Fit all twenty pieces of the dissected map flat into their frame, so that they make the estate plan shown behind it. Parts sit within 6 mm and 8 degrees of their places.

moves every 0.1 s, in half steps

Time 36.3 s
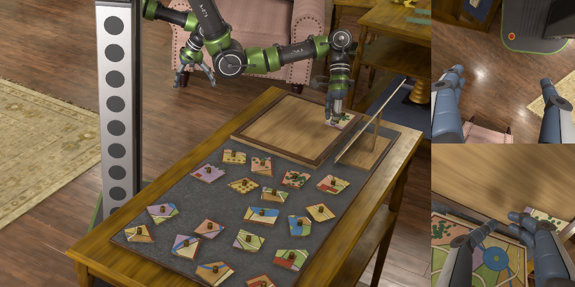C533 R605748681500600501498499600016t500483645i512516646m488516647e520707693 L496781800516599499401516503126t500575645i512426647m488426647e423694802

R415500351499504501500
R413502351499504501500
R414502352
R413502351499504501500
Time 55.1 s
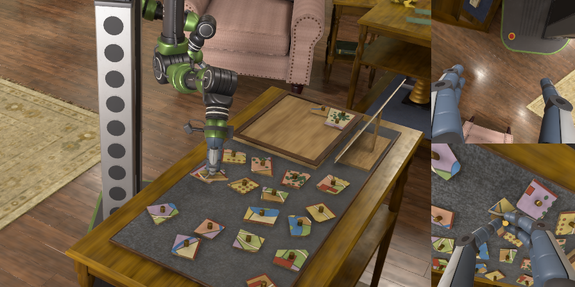C533 R515747604500600499504501600002t500490646i512510647m488509647e478716695 L496781800516599500401516503126t500575645i512426647m488426647e423694802

R602500647501484499500
R600500648501484499500
R599500650501484499500
R597500651503486500500
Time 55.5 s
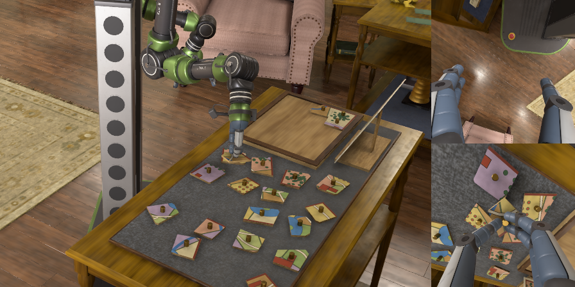C533 R531746627500600499496501600002t500490646i512510647m488509647e469715701 L496781800516599500401516503126t500575645i512426647m488426647e423694802

R597500651503486500500
R596500652503486500500
R596500652501484499500
R596500652501484499500
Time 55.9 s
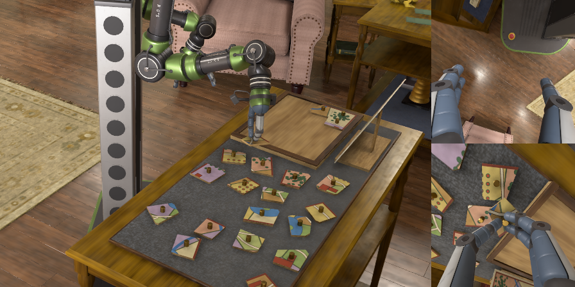C533 R546746652499600499488501599002t500490646i512510647m488509647e466715695 L496781800516599500401516503126t500575645i512426647m488426647e423694802

R597500654501484499500
R596500655503484500500
R596500655503486500500
R597500654503486500500
